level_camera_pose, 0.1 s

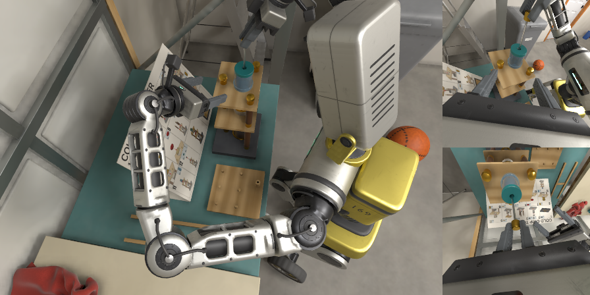R 37 487 546, -50 87 -2, 4 0 -100, 16. L -54 557 450, 59 52 62, 72 -1 -69, 76. Base. Camera 971, -4 89 45, 100 5 0
R509622387450587498504500400016 L486639362559552562572499431076 B500500500

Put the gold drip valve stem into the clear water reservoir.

R509629387450587498504499400000
